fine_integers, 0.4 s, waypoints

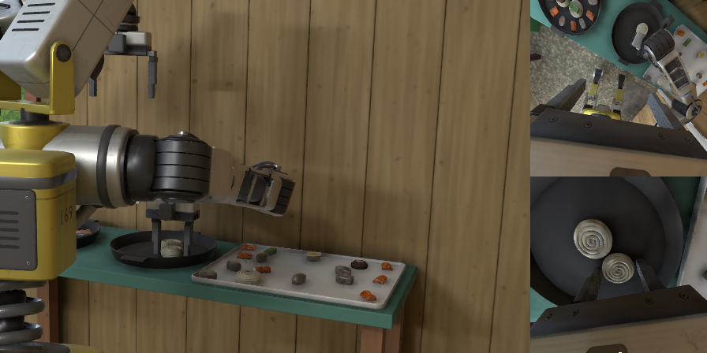R 491 -120 19, 0 0 -100, -17 -98 0, 61. L 402 -31 372, 0 0 -100, 0 -100 0, 110. Base. Camera -944 -415 422, 99 6 -16, 7 -100 3
49092,-12011,1947,-31264,2749,72,6061,40194,-3100,37211,31406,23,-2,11000,0,0,0

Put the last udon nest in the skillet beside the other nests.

48164,-13078,4947,-31306,2722,3,6061,40222,-3104,37219,31407,23,-1,11000,-50,-2,0
